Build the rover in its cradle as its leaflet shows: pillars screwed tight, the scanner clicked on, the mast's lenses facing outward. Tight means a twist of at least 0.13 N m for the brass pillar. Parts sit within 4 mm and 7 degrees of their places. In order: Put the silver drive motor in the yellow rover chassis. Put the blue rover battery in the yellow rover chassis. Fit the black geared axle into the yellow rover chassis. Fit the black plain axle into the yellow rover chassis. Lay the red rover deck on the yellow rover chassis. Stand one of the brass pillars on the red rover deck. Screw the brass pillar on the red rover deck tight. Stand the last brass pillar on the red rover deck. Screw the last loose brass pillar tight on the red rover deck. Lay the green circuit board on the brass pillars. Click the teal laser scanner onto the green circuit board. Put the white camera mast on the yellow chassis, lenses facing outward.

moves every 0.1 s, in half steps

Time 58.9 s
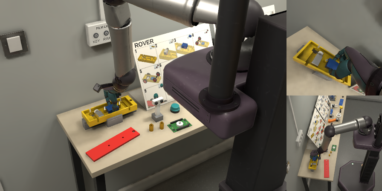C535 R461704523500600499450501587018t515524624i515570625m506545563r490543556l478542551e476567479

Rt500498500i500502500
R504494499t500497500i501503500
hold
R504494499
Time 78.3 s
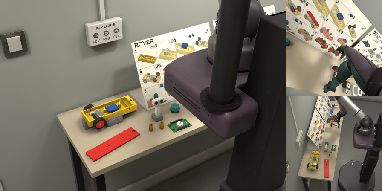C535 R584686555500600500456500590096t515475615i521619616m504620617r488620614l472614595e567554523

R622532536
R585538524
R549542514
R519532505
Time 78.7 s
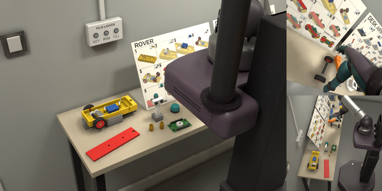C535 R600692560499600499457501590096t515475615i521619616m504620617r488620614l472614595e577564522

hold
hold
hold
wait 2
R497498496
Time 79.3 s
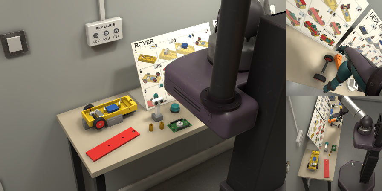C535 R601695560500600500458500591096t515475615i521619616m504620617r488620614l472614595e578566522

R495498497
R495498497
hold
hold
hold
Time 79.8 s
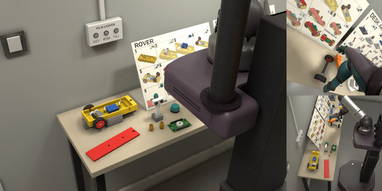C535 R601695560500600500457500591096t515475615i521619616m504620617r488620614l472614595e577566523

R499518496
R497540496
R497560496
R497564496502502500500
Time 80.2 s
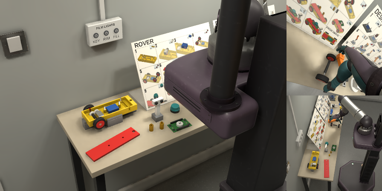C535 R601701560500600499457500591096t515475615i521619616m504620617r488620614l472614595e578570523

R497556496
R499544496
R500526498
R500512498
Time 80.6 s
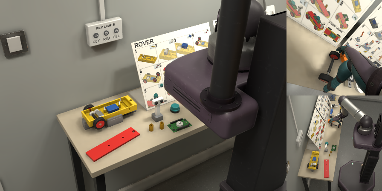C535 R600708560500600500458500591096t515475615i521619616m504620617r488620614l472614595e580578523

hold
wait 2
Rt500505503i500495504m500495504r499494504l500495504
hold
Ri500494504m500494504r500494504l500493505
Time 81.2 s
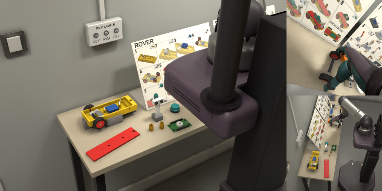C535 R600709560500600500458500591096t515477617i521617618m504618619r488617616l472611598e580578522

Rt500503501i500492504m500494503r500494503l500492505
Rt500502501m500494503r500494503
Rt500502501i500498501m500494503r500494503l499495503
Rt500497499m500495503r500495502l499495502
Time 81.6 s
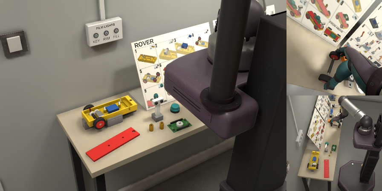C535 R600708560500600500458500591096t515480619i521611622m504610623r487609620l473600605e580578522

Rm500499501r500495501l500495502
Rt501506502i500494502m500499500l500504498
Rt500513504i500492503m500497499
Rt500516505i500490503m500496500
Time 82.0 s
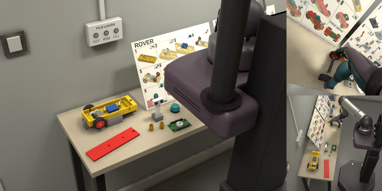C535 R601708560500600500458500591096t515483620i521611622m504609624r487604622l472601604e580578522

Rm500494501r500497501l500502499
Rt499510503i499488504
Rm500493501
R498496500r501499500
R498482498
R498460498
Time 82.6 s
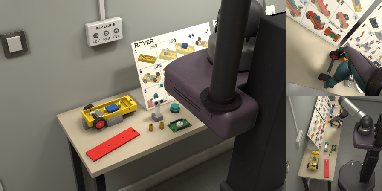C535 R600708560500600500458500591096t515483621i521611622m504609624r487603622l472602603e579577523

R490426492
R478400481t498509502i499489504r501498500
R450398458500498500500
R422412434
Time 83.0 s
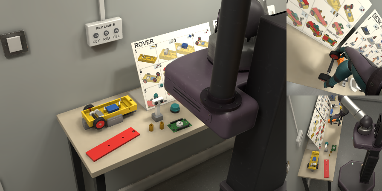C535 R597695558500600501458499591096t515484621i521612621m504610624r487603622l472602603e576564523

R398434416498496500500i499486504m500492501
R387452408
R382462405498496502500i499488504
R380466403500496502500t497508501m500491502
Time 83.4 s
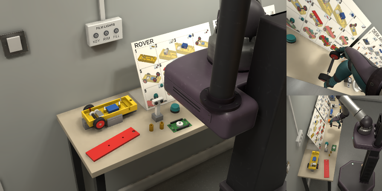C535 R583686547500600500457500590096t515483621i521611621m504610624r487603622l472602603e567552522

R380466403500496500500
R378466406500496500500t497507501i499487504e417466492
R373468414498496500500
R368468428498496500500
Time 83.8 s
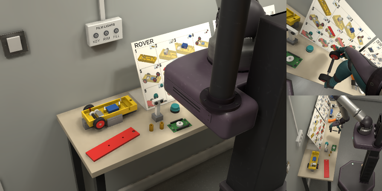C535 R560680530500600500455500589096t514483620i521611622m504609624r487602622l472602603e554546521

R359468449498496500500
R356468466500496500500
R351470485500496500500
R349472498500496500500t500508502r501500500
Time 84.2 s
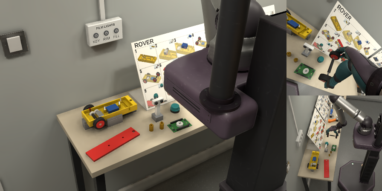C535 R540676525500600500453500588096t514483620i521610622m504609624r487602622l472602603e537540517

R349474508500496500500
R348472512500494500500
R348472512
R348472512
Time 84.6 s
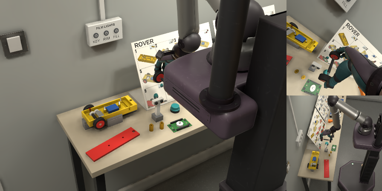C535 R516672526500600500451500587096t515483620i521610622m504609624r487603622l472602603e521533508

R348472512500496502500
R348476514500496502500
R352498514
R362526512500496500500
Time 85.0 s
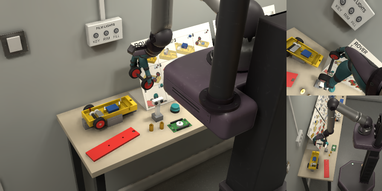C535 R488668529500600500449500586096t515483620i521611622m504609624r487603622l472602603e508530498

R394570508
R432606506
R468624504
R490622502
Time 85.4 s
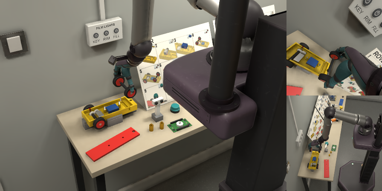C535 R474680531501600500448501585096t515483620i521611622m504609624r487603622l472602603e496544497

R500600498
R504574497
R504542497
hold
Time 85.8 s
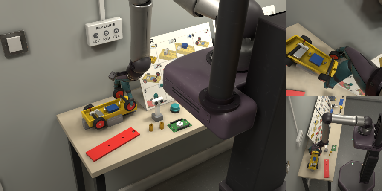C535 R473697531500600500448500585096t515483620i521611622m504609624r487603622l472602603e494557500

hold
R502500500
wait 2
R504500499
R506504501500498502500
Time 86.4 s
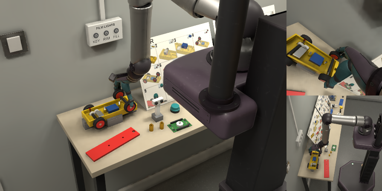C535 R473697531500600500448500585096t515483620i521611622m504609624r487603622l472602603e493558500

R507508503502498502500
R505510503
R504508501
R502508500
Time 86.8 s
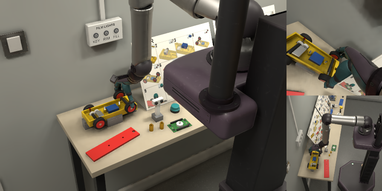C535 R474699531500600501447499585096t515483620i521611622m504609624r487603622l472602603e494560501

R502508500
R502510500
R502510500
R504512499
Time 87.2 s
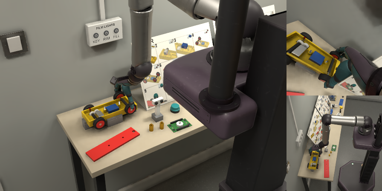C535 R474701531500600501447499585096t515483620i521611622m504609624r487603622l472602603e493562501

R504512499
R504510499
R502510500
R502510500t498508502r502499500
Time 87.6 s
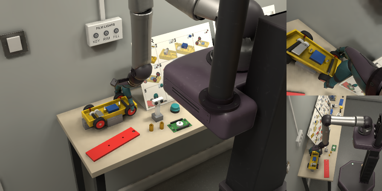C535 R474703531500600501447499585096t515483620i521611622m504609624r487603622l472602603e493564501

R502510500
hold
hold
hold
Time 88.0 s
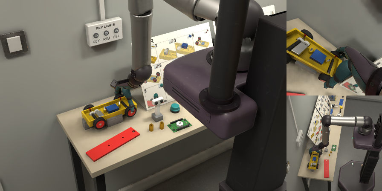C535 R474704531500600501447499585096t515483620i521610622m504609624r488602622l472602603e493565502

Rt499505501i499493503m500495501r501500500
Rt500501500i500499500m500499500r501500500
Rt500498499i500501499m500502499r500502500l500501499
Rt500496498i500503498m500504498r500503500l500503498
Rt500494497i500507495m500508494r500512495l500507495
Rt499492495i500508494m500509493r500517491l500514490
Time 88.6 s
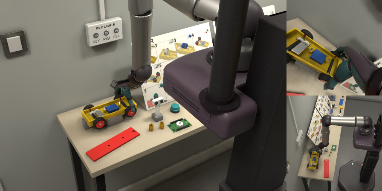C535 R474704531500600501447499585096t515478618i521615619m505614622r488607621l473603603e493565502

Rt499496497i500505496m500506495r500513493
Rt498499498i500501499
Rt501501500l499504497
hold
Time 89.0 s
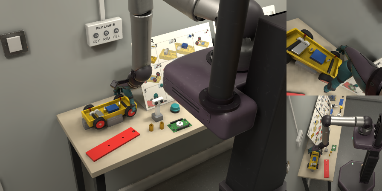C535 R474704531500600501447499585096t514475615i521619615m505619617r488620614l472615594e493565502

Rt501500500
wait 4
R504500499
R506500501
hold
hold
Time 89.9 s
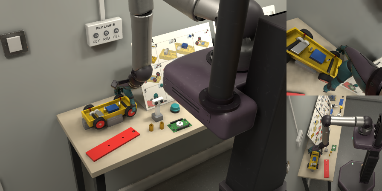C535 R474704532500600501447499585096t515475615i521619616m505619617r488620614l472616593e493566502

hold
hold
R502480498
R501462496
R498440476500498502500
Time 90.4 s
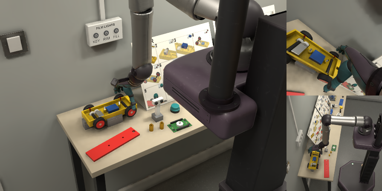C535 R474701531500600501447499585096t515475615i521619616m505619617r488620614l472616593e494563502

R494432452500494500500
R487442415500492500500e471442450
R482462383500488500500e454462435
R478482364500486500500
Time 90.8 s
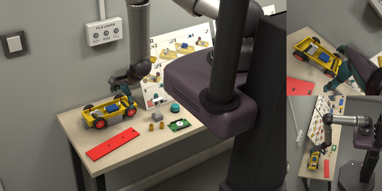C535 R472693518499600501443499582096t515475615i521619616m505619617r488620614l472616593e490554495

R477494356500486500500
R479502354500486500500
R479506355500486500500
R481514369500488500500
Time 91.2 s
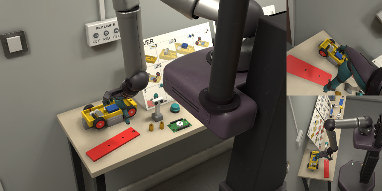C535 R468693497499600501438499578096t515475615i521619616m505619617r488620614l472616593e481555483

R485522389500490500500
R491532426
R497536460498496500500
R500526486
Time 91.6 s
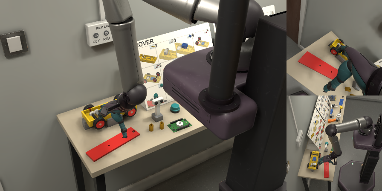C535 R465698483499600501434499575096t515475615i521619616m505619617r488620614l472616593e475560475

hold
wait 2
R504500499
hold
Ri499500501m499499501
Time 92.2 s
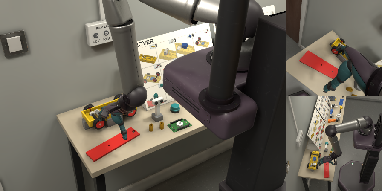C535 R465699483499600501434499575096t515475615i521619616m504619617r488620614l472616593e475562475

Rt500503502i498497503m499488503r500492503l500499501
R502498500t502506505i496492506m500446493r499459503l501479512
Rt500511507i495488507m502431471r501427478l505444509
Rt502510506i496489505m502443456r502433453l507427481
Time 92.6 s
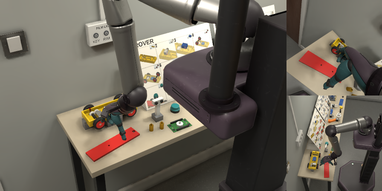C535 R465699483499600501434499575086t516482621i517610622m504557602r488560607l475577606e475562475

Rt499507503m502475469r502463454l506446455
Rm501494486r501491476l503478460
Rm500499493r501499494l500499482
Rr501500498l501500497
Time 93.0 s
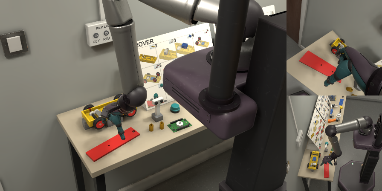C535 R465699483499600501434499575073t515487623i515606624m506544576r490540571l478539563e475562475

Rr501500498l501500498
Rr500501496l501500497
Rr500500498l500500498
R502500500t500505502i500492502r500500498l500500499
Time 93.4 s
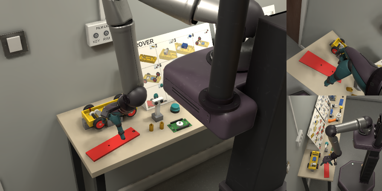C535 R465699483499600501434499575072t515487623i515605624m506544574r490540567l479539560e475562475

R502508500t500512502i500482502r500500499
R502516500
R502524498t500513500
R502526498t500509500
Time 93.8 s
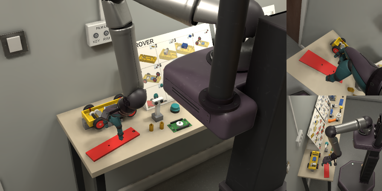C535 R465701483499600501434499575051t515500625i515588626m506544574r490540567l479539560e475564475

R502528498t500502500i500497500r500500499l500500499
R502528500t500502500i500499500
R502528500t500503500i500497500
R502528500t500510500i500492500m500500498r500500498l500501498
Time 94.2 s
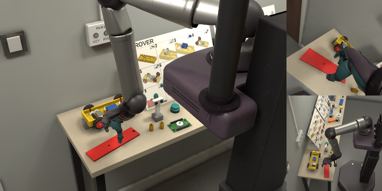C535 R465707482499600501434499575043t515506625i515585626m506544574r490540566l479539559e474569475

R504528499t500499500i500499500m500499500r499500500l500500501
R502528500t500499500i500504500r500500501l500500501
R502528500
R502528498502500500500m500500501
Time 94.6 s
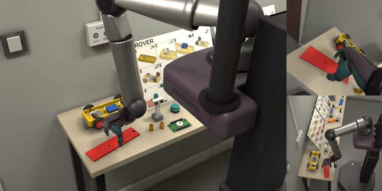C535 R465712483499600501434499575043t515507625i515587626m506543574r490540566l479539560e474574475

R502526498
R504524497
R502516500
hold
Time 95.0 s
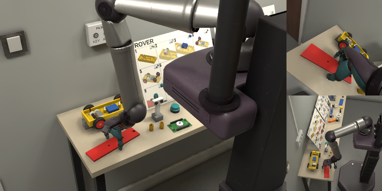C535 R465715482500600501434499575043t515507625i515588626m506543575r490540566l479539560e473578475

hold
hold
R502500500500500502500t500503500i500496500
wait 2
Rt500503500i500496500
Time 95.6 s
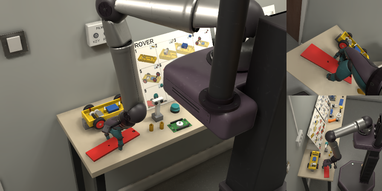C535 R465715482499600501434499575042t515507625i515584626m506543575r490540566l479539560e474578475

Rt500503500i500496500
Rt500499500i500496500
Ri499495500
Ri499495500
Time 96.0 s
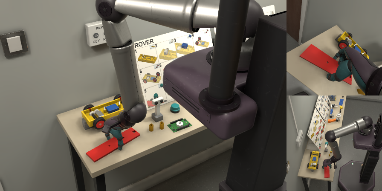C535 R465715482499600501434499575039t515506625i515579626m506543575r490540566l479539560e474578475

Rt500499500i500495500
Ri500494500
Ri500494500
Rt500501500i500497500
Rt501507500i501494499m500500499r500500499l500500499
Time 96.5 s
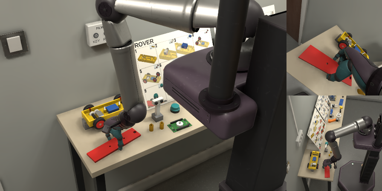C535 R465715482499600501434498575038t515505625i515575626m506543574r490540566l479539560e474578475

Rt500513500i501489498m500500497r500500497l500500497
Rt500515499i501487497l501500497
Rm500500497r500500497
Rt501515499i502487497m500500497r500500497l501501498
Rm500500497l501500498
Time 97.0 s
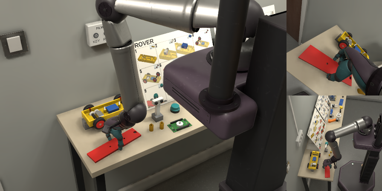C535 R465715482499600501434499575036t515507624i515573625m506543571r490540563l479539557e474578475

Rm500500497r500500497l500500498
R502500500m500500497r500500497l500500498
hold
Rm501500497r500501497l500501498
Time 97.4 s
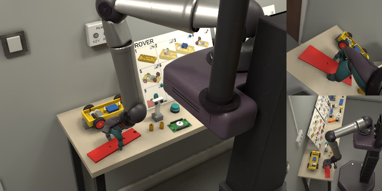C535 R465715482499600501434499575036t515507624i516572625m506543566r491540559l479540553e474578475

hold
hold
R502484500i501488498m500501498r499501499l500501499
R502464500
R501432506
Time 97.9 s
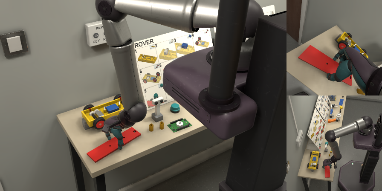C535 R465714482499600501434498575036t515507624i516573626m507544563r490541557l478541552e474577475

R499410516500502500500t501515499i501487497m500501499r500501499l500501499
R494402548500506500500
R488410581500510500500
R483430611500514500500
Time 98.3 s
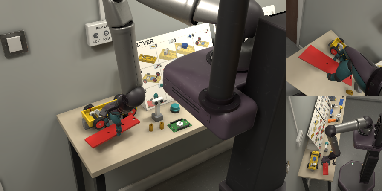C535 R464701486499600501435498576036t515507624i515573625m507545563r490542556l478542551e476562477

R477446626500514500500
R477458634500516500500
R475466634500516500500
R479480623500514500500
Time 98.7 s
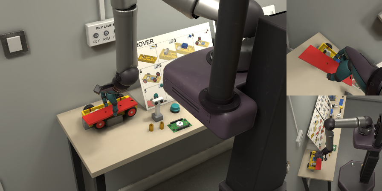C535 R460692509499600501443498582036t515507624i515573625m507545563r490542556l478542551e482553484

R482494607500512500500
R488512571
R494524538
R500522512
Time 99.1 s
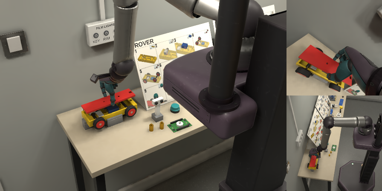C535 R458693523500600501447499585036t515507624i515573625m507545563r490542556l478542551e485555489

hold
hold
hold
hold
R502500500498502500500
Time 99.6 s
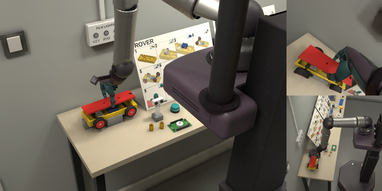C535 R457695524499600501447499585036t515507624i515573625m507545563r490542556l478542551e484557489

R502506500496502499500
R502508500
R504508499
R504508499
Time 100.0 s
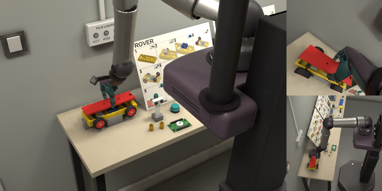C535 R457696524500600500448500585036t515507624i515573625m507545563r490542556l478542551e484558489

R504508499
R502508498
R502508498
R502508500
